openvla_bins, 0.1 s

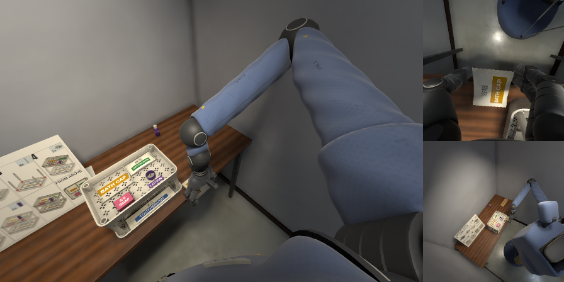R -43 232 732, -1 68 73, -70 52 -49, 86, tips 0 -56 177, 15 51 178, -15 53 179. Base. Head -15 47. Camera 709, 0 -68 -73

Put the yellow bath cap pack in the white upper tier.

130 128 128 128 126 126 139 128 128 128 128 128 128 128 128 128 128 128 128 128 128
